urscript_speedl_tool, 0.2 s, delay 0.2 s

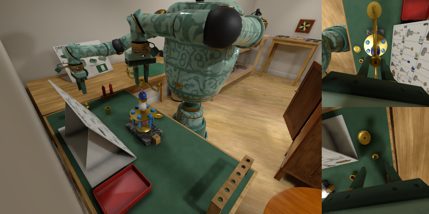R -439 412 798, -2 100 -1, -69 -1 73, 54. L -74 260 602, 0 100 0, -88 0 -48, 29. Base. Camera 546, 1 54 84, 100 -3 0

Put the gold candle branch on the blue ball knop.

speedl(in_tool([0.000, 0.000, 0.000, 0.00, 0.00, 0.00]), a=5) # right
rq_move(130) # right
speedl(in_tool([0.000, -0.002, 0.014, 0.00, 0.00, 0.00]), a=5) # left
rq_move(255) # left
set_base([0.000, 0.000, 0.00])
